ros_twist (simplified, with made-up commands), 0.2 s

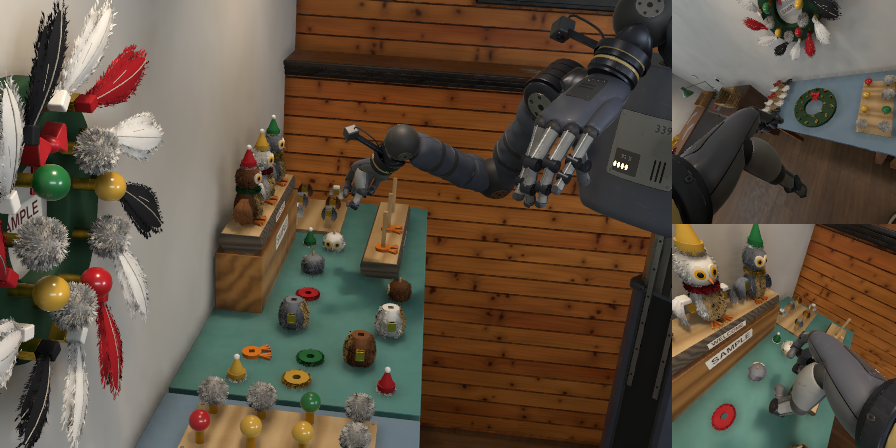R 284 -579 178, 32 -21 -92, -50 -87 2, 29, tips 16 17 107, 16 77 108, 6 43 74, -10 40 66, -22 39 60. L 554 134 482, 0 0 -100, -100 0 0, 96, tips 15 12 123, 21 -106 124, 4 -106 125, -13 -107 122, -28 -104 102. Base. Camera 1332 672 775, -59 -72 -37, -79 62 5

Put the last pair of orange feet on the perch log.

right_twist: {linear: {x: 0.229, y: 0.105, z: -0.050}, angular: {x: -0.03, y: 0.02, z: 0.10}}
right_gripper: {position: 0.029}
right_thumb: {thumb_x: 0.000, thumb_y: 0.000, thumb_z: 0.000}
right_index: {index_x: 0.000, index_y: 0.000, index_z: 0.000}
right_middle: {middle_x: 0.000, middle_y: 0.000, middle_z: 0.000}
right_ring: {ring_x: 0.000, ring_y: 0.000, ring_z: 0.000}
right_little: {little_x: 0.000, little_y: 0.000, little_z: 0.000}
left_twist: {linear: {x: 0.000, y: 0.000, z: 0.000}, angular: {x: 0.00, y: 0.00, z: 0.00}}
left_gripper: {position: 0.096}
left_thumb: {thumb_x: 0.000, thumb_y: 0.000, thumb_z: 0.000}
left_index: {index_x: 0.000, index_y: 0.000, index_z: 0.000}
left_middle: {middle_x: 0.000, middle_y: 0.000, middle_z: 0.000}
left_ring: {ring_x: 0.000, ring_y: 0.000, ring_z: 0.000}
left_little: {little_x: 0.000, little_y: 0.000, little_z: 0.000}
cmd_vel: {linear: {x: 0.000, y: 0.000}, angular: {z: 0.00}}
